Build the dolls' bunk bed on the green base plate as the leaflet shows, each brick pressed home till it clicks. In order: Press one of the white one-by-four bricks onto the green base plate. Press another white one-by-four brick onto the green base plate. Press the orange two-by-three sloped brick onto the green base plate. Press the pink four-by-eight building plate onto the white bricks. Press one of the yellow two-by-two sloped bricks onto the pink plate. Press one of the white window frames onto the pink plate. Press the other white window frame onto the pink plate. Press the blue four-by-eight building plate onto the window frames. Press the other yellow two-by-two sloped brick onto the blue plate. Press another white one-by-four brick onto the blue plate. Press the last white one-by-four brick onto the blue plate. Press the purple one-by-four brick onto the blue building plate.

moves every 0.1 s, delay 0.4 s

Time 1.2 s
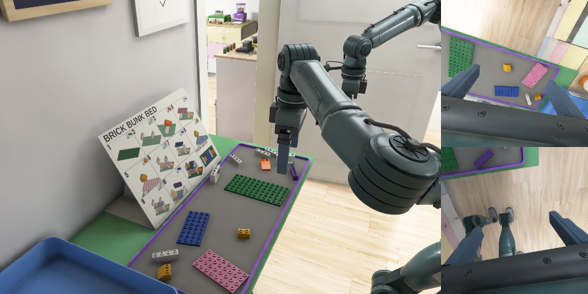C530 R595617504500600501537499593110e663538527 L533602417499600499463499407110e550565346

B540463479
B538464480
B536466481
B533470483
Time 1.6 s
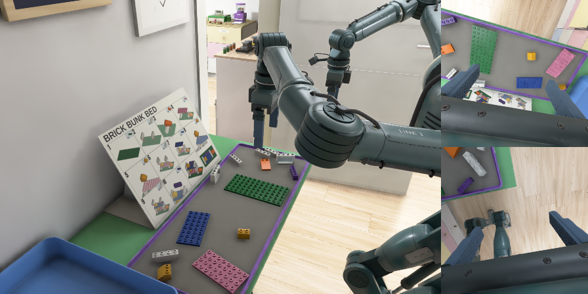C530 R591617529500600501543500590110e660538547 L524602446499600499457499410110e536565374

B529474485
B524479488
B519483491
B513488493
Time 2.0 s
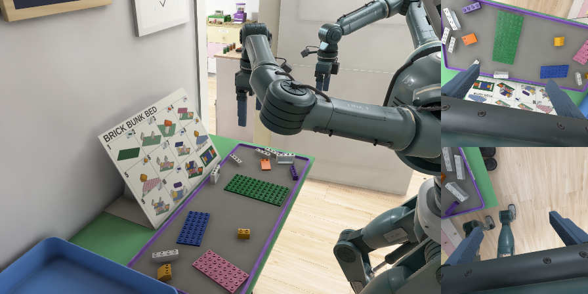C530 R590617552500600500548500588110e660538566 L518602474499600499452499412110e526565401

B507494496
hold
hold
hold
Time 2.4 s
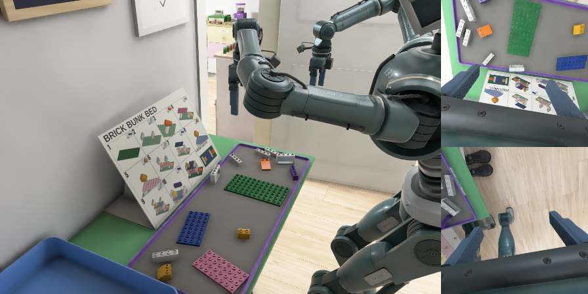C530 R589617565500600500551500586110e659538577 L515602488499600499449499414110e521565415

hold
L499500499500500500460
L496501494500500500460
L492503487500499500460
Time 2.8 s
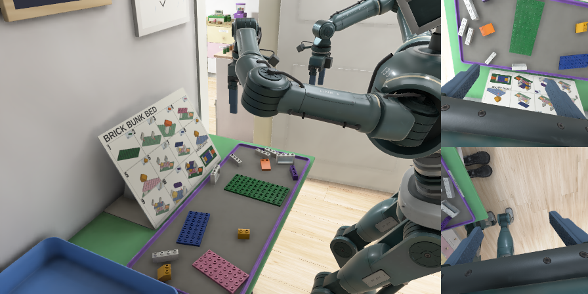C530 R589617565500600501551500586110e659538577 L515602488499600500449499414110e521565416

L487505479500498500460
L483506472500497500460
L479508464500495500460
L476510459500492500460
